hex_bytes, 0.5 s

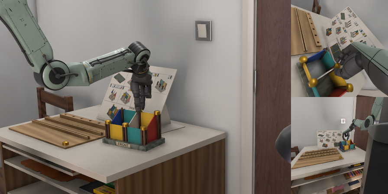R -42 440 1856, -1 100 -1, 11 1 99, 24, tips 19 34 149, 31 78 150, 8 76 149, -14 52 68. Base. Camera 581, -1 21 98, 100 4 0

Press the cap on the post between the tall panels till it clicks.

8057E779B800800800D987FE8237F97F37DA7F48007F28008007CC899800800800
